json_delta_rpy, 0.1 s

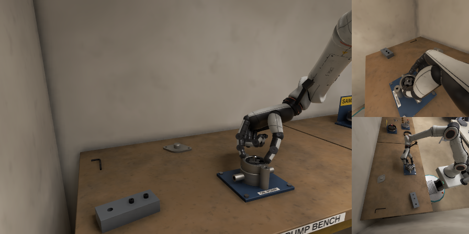R 554 -177 92, -35 55 -76, 84 55 1, 31, tips 22 29 177, 21 100 178, 9 62 105, -14 57 94, -31 55 85. Base. Camera 64 348 399, 85 -45 -26, -47 -88 -3

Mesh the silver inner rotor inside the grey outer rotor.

{"arm": {"position": {"x": 0.1, "y": -0.2, "z": 5.4}, "grip": 0.14}}
